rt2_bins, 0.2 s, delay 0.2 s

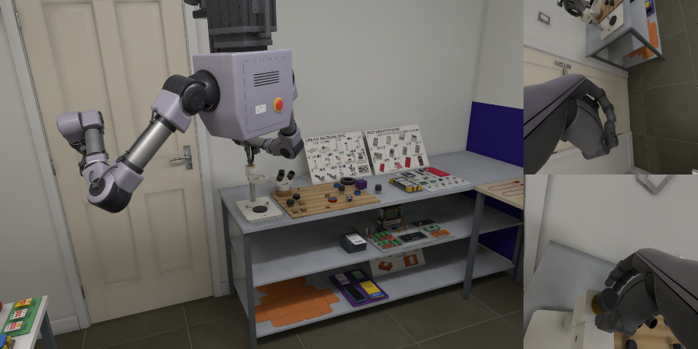R 479 -528 1037, 0 -1 -100, 56 -83 1, 45, tips 15 16 124, 23 76 125, 5 77 126, -12 41 62, -27 38 57. L 459 350 1212, 34 25 -91, -10 97 23, 0, tips 15 -40 108, 21 -51 109, 5 -44 68, -12 -41 61, -27 -38 55. Base. Camera -845 939 1639, 61 -72 -33, -77 -63 -5

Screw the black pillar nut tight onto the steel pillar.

0 127 129 128 127 128 207 141 128 128 128 128 128 128 128 128 128 128 127 129 128 128 128 128 128 128 128 128 128 255 128 128 128 128 128 128 128 128 128 128 128 128 128 128 128 128 128 128
